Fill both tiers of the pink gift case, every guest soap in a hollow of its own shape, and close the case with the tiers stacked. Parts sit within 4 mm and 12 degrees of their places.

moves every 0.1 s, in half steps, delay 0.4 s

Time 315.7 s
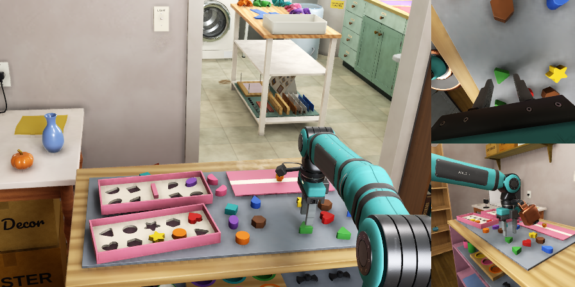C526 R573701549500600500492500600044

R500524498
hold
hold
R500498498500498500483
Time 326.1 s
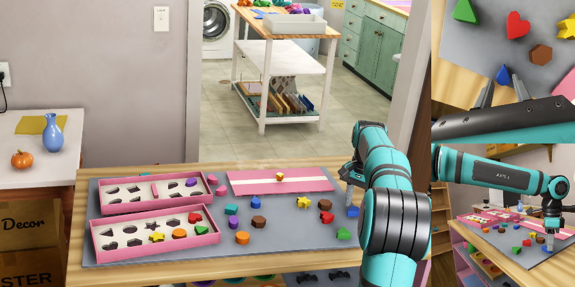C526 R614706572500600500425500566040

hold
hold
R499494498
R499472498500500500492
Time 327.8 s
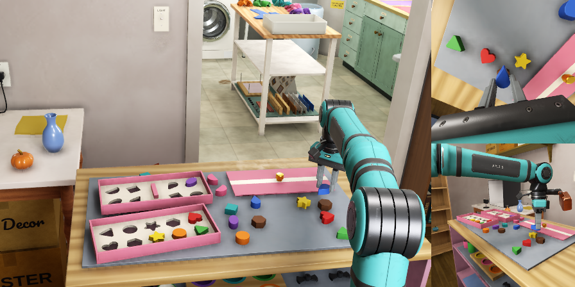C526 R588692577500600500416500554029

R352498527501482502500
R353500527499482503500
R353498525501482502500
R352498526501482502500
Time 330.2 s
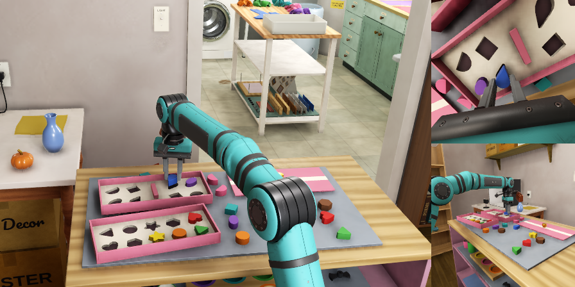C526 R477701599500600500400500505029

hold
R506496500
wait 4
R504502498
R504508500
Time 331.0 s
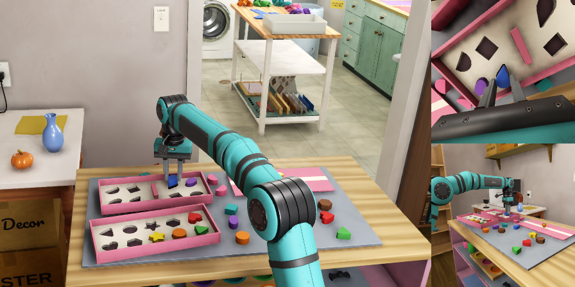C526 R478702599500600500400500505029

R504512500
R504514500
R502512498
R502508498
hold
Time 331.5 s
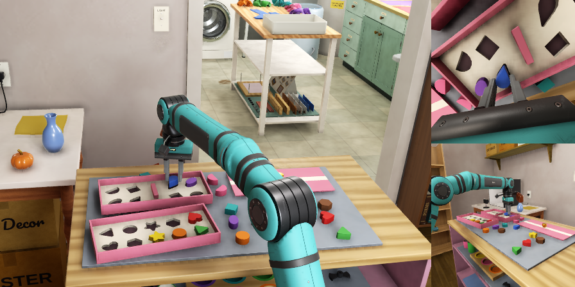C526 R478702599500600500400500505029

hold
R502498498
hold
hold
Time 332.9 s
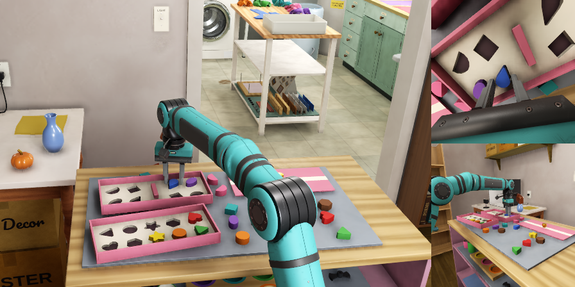C526 R478704599500600500400500505036

R609478478500488500511
R630486476500488500500
R642490474500488500500
R648494472500488500500
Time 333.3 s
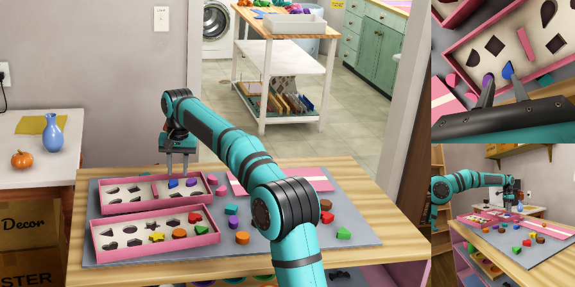C526 R482696598500600500400500503036

R651496473500488500500
R651496473500488500500
R652496472500488500500
R651498472502486500500
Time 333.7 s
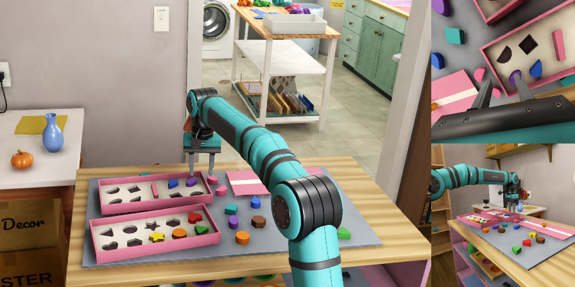C526 R499694595500600500400500497047

R651498473502486500500
R650496471500486498500
R651496473500488498500
R650496473500488498500
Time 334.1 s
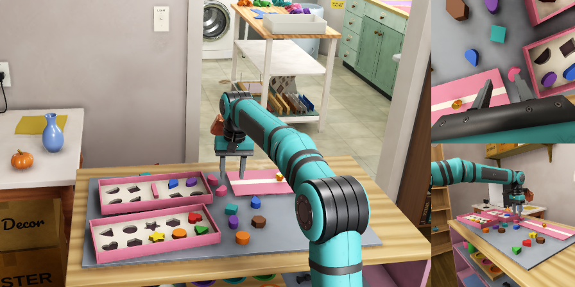C526 R525694591500600500401500489047

R651498472500488500500
R650498472500488500500
R647500472500488500500
R644500473500488498500
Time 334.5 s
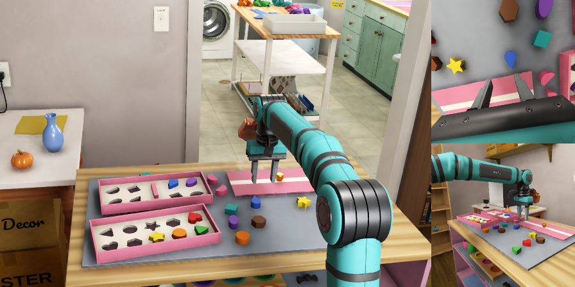C526 R549694587500600500402500482047

R629506476500488498500
R613512480501488498500
R588524483501488498500
R562532487501490498500
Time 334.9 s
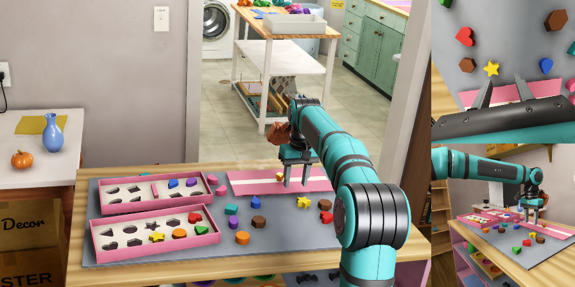C526 R572694583499600500403499476047

R538532491501492498500
R519522494
hold
hold
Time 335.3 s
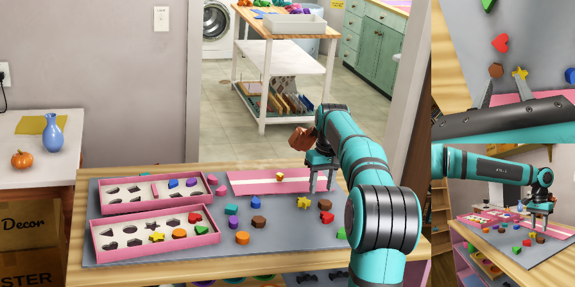C526 R590697580499600500405500469047

hold
hold
hold
R498498499
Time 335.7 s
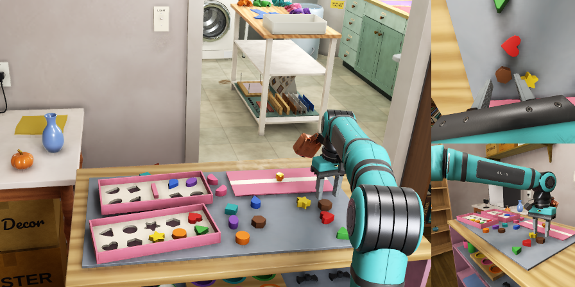C526 R593701579500600501406500467047

R496498499
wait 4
R499514497
R498530499
R498540499
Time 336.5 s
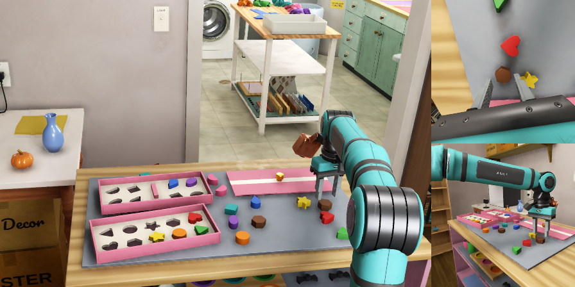C526 R593701579500600501406500467047

R500538500
R501524498500502500500
hold
hold
R499498497500500500483
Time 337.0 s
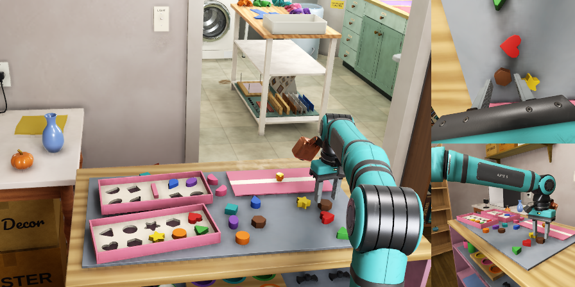C526 R593704579500600500406500467047

hold
hold
hold
R501494498500500500491
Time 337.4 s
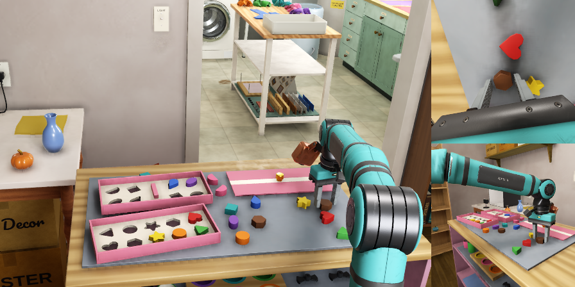C526 R593708579500600500405500467047

R501472498
R497448497
R483428494500494500500
R466422488500488500500
R436432482500480500500
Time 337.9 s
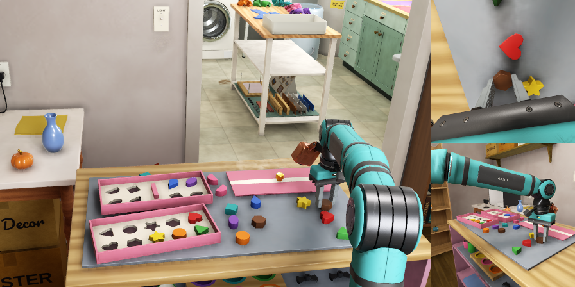C526 R593708579500600500406500467036

R409446475500478500500
R382466465500476500500
R368478461500476500500
R358488458499474502500
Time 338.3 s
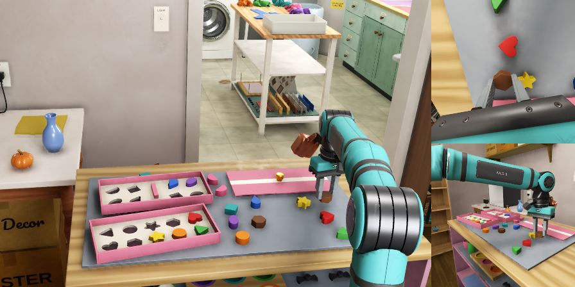C526 R591699579500600500406500465036

R355492458499474502500
R355496459499476502500
R354498459499476502500
R355498458502476501500
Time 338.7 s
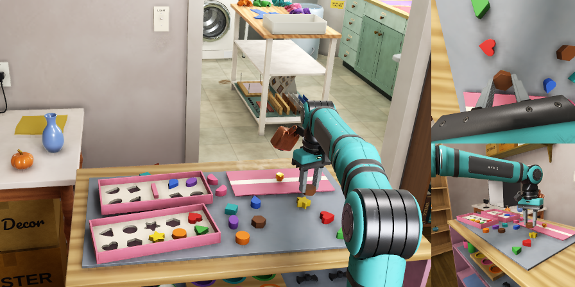C526 R578693575501600500411501455036

R354498457502474501500
R354498457502474501500
R355498459499476502500
R356498458499476501500
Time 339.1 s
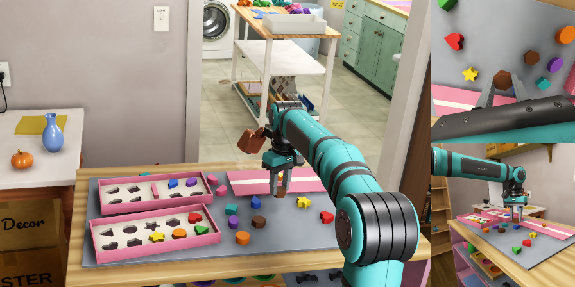C526 R553692568501600500419501442036

R355498458499476501500
R355498458499476501500
R356498459500474503500
R360502460500474503500
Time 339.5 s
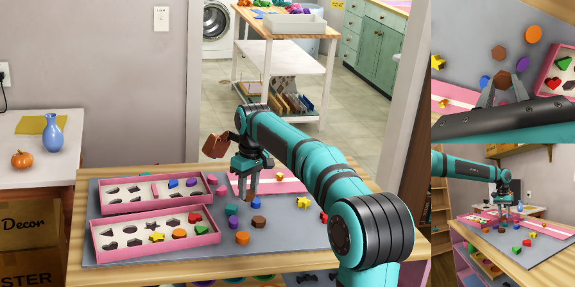C526 R530692562501600501428501431036

R368504461500474503500
R384512465500476500500
R403522472500476500500
R429534479500480500500
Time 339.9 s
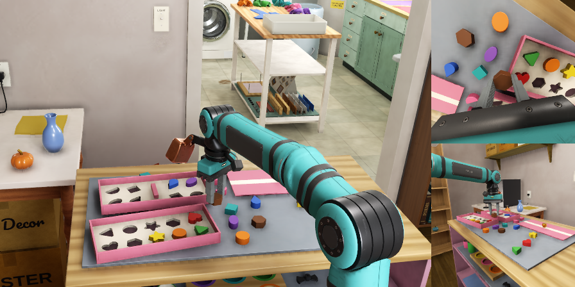C526 R510692557501600500436501423036

R451544485499482503500
R475546491
R488542495
R498526496
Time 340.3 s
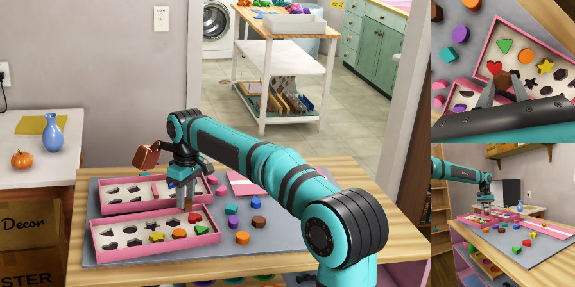C526 R487694550501600500449501414036

R501512497
hold
hold
hold
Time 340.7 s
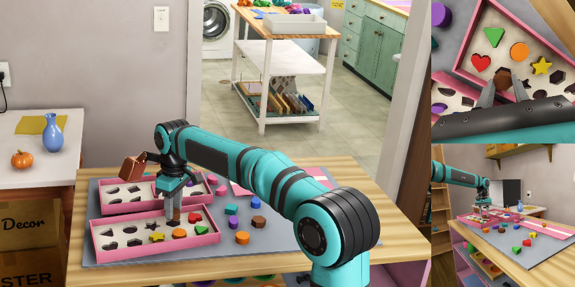C526 R481700549500600500455500411036

hold
hold
R504498498
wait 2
R504502498
R504508498
R504512498
R502514499
R502510499
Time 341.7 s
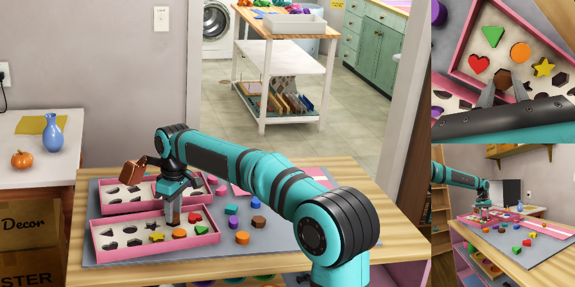C526 R481703549500600500455500410036

R502508499
hold
hold
hold
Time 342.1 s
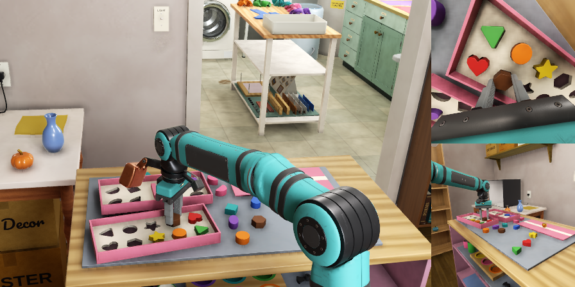C526 R481705549500600500455500410036

hold
R501498497500500500510
R501496497500500500507
hold
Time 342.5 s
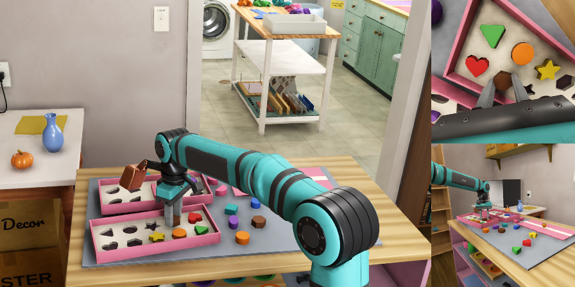C526 R481706549500600500455500410036

hold
R504484498
R504460498
R510442502500498500500
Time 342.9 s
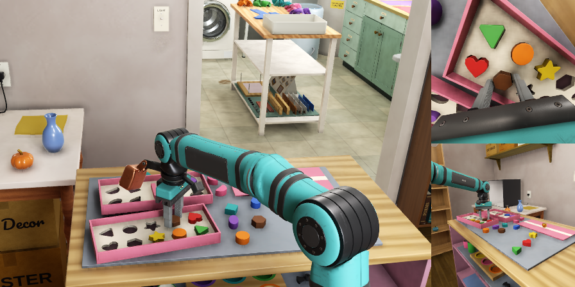C526 R481706549500600500455500410043

R522438509500496500500
R548448521500492500500
R574462533500492500500
R599472546500490500500
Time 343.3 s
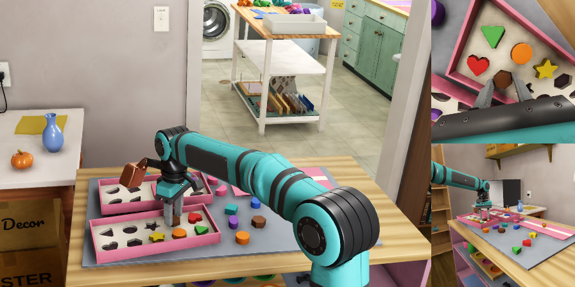C526 R481705549500600500455500410043

R620482555500490500500
R630492561502490499500
R632498561502490499500
R621506554502490499500
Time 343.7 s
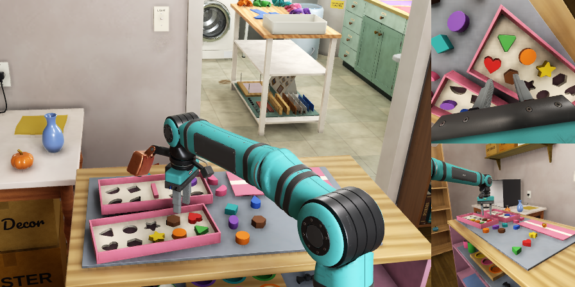C526 R489696552500600500459500409043

R604512547500490500500
R582522537499490498500
R561532527499490498500
R539532516
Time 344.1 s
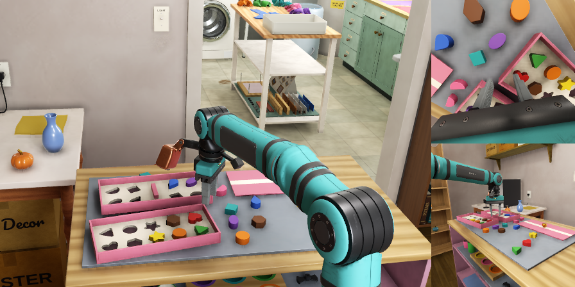C526 R505695561499600500463500407043

hold
R509508501
hold
hold
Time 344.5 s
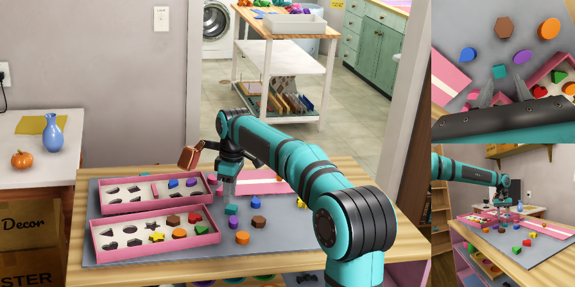C526 R521699568500600500469500405043

hold
R501514497
R499530498
R501540497
R501536497
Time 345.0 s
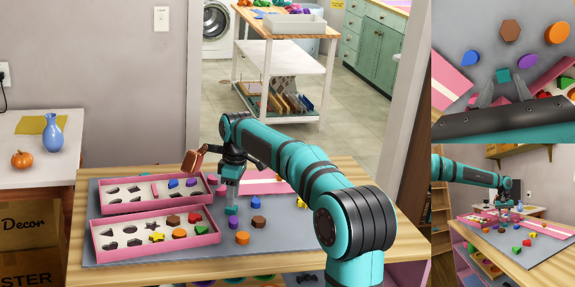C526 R522701569500600500470500405043

R501524497
hold
hold
R502498499502500499483
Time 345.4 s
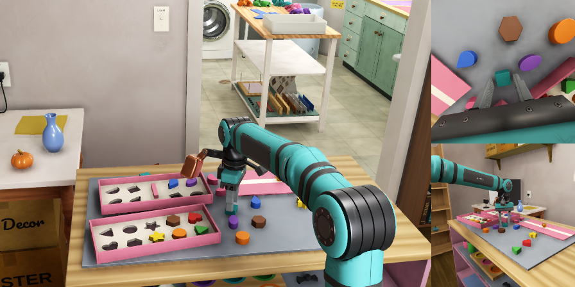C526 R522705569500600500470500405043

hold
hold
hold
R501492497
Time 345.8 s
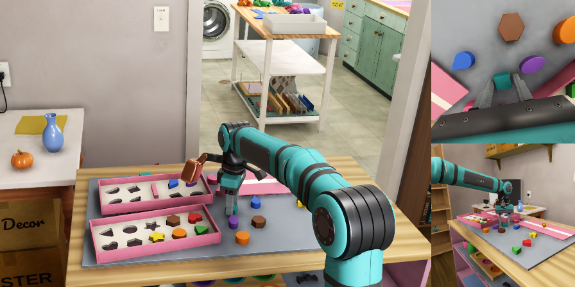C526 R522708568500600500470500405043

R501472497501500502492
R499446498501502502500
R486428502501512502500
R469422508500522500500
R440432517500534500500
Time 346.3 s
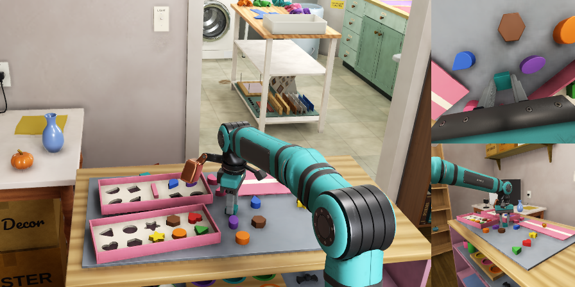C526 R522708569501600500470500405031

R416448526500540500500
R394464531500542500500
R378478537500544500500
R372490538500544500500
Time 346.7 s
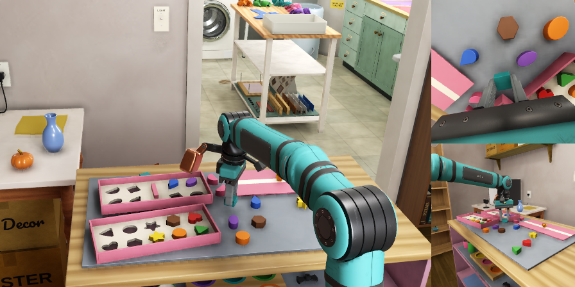C526 R521699569500600501466501406031

R375500538500544500500
R389510532500544503500
R410518526501544502500
R434528518501538501500
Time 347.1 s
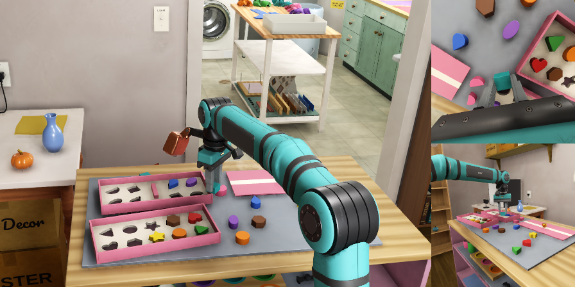C526 R506692574500600500446501416031

R457536511501532501500
R476540506
R489538501500512500500
R498526499500504500500
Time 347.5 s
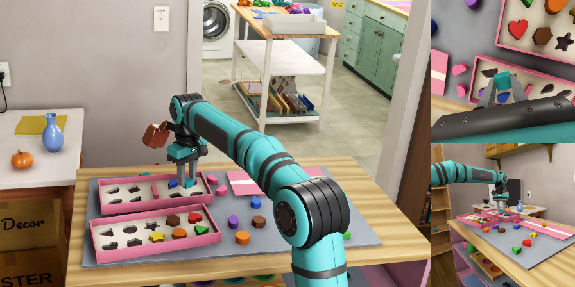C526 R487693580500600500427500432031

hold
hold
hold
hold
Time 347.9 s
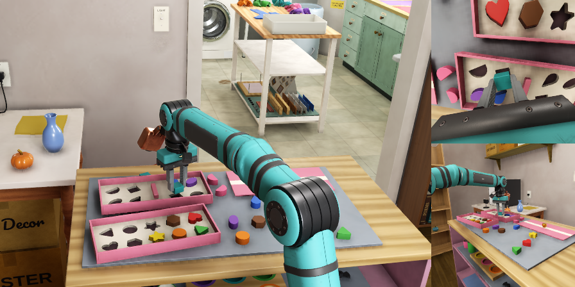C526 R481699581500600500419500442031

R501502498
R501510498
R501514498
R502516497
R502512497
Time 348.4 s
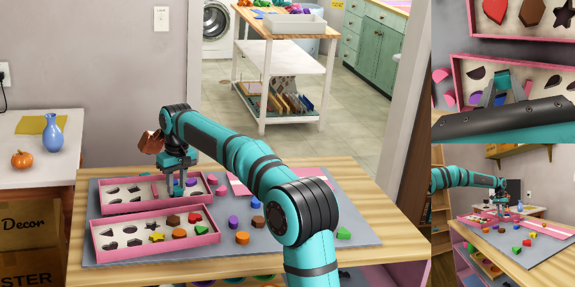C526 R481702581500600500418500443031

R502508497
hold
hold
hold
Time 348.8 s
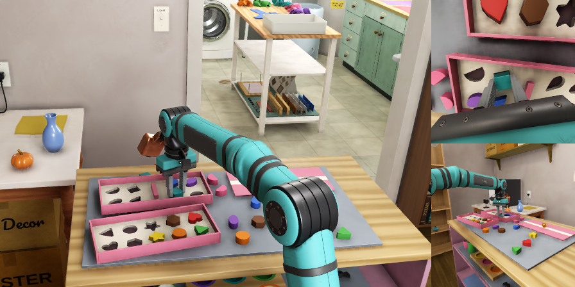C526 R481704581500600500418500443031

hold
R503496499500502500510
R503496499500502500507
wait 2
R501484498
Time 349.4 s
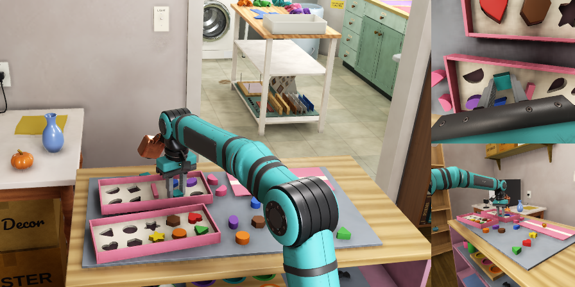C526 R481705581500600500418500443031

R501460498
R509442497
R522440496500502500500
R547452495500506500500
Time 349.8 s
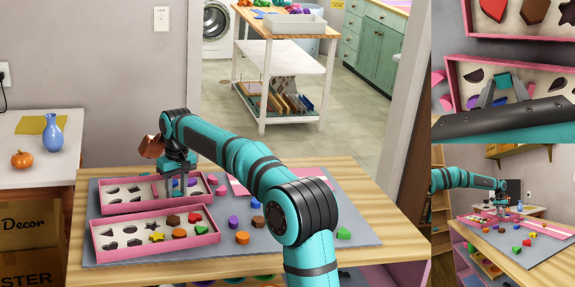C526 R481705581500600500417500444038

R571466495500508500500
R595478491500510500500
R614486490500510500500
R624490491500510500500
